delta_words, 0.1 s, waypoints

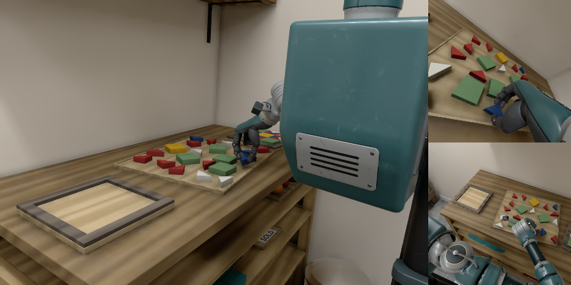R 107 285 927, -2 100 3, -72 -3 69, 20, tips 16 28 124, 24 63 126, 6 63 126, -10 40 63, -21 39 57. Base. Camera 330, 1 26 97, 100 -5 0

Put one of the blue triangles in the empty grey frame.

R left 34 up 25 near 23 ccw 1 close 15t500504499i499499499m500498499r500501498l500501499 B500500500
